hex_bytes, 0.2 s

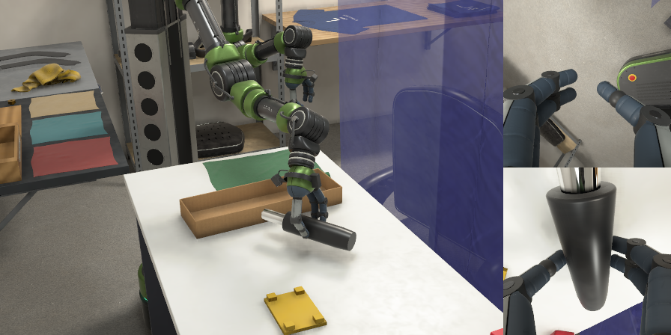R 104 759 1317, 17 98 -12, 55 1 83, 43, tips 0 -29 144, 12 31 146, -12 31 146. L 149 736 2145, 28 91 31, -59 42 -69, 22, tips 0 20 145, 12 -19 147, -12 -19 147. Base. Camera 1604, -2 42 91, 100 5 0

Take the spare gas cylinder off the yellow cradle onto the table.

8888DD6A67D6803733C5F800800800800800800800800800800800800800800800D28800800800800800800800800800800800800
